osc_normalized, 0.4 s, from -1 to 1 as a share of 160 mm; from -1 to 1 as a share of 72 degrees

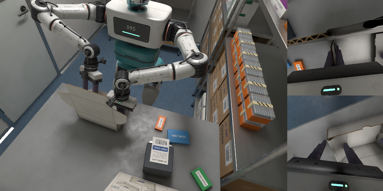R 455 -103 55, 37 2 -93, 35 92 16, 71. L 512 110 45, 14 0 -99, 2 -100 0, 5. Base. Camera 906 330 786, -62 -18 -77, -36 93 7

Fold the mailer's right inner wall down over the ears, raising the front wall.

[0.073, 0.029, 0.030, -0.087, -0.002, 0.210, 0.10, 0.000, 0.000, 0.000, 0.000, 0.000, 0.000, 0.99, 0.000, 0.000, 0.000]
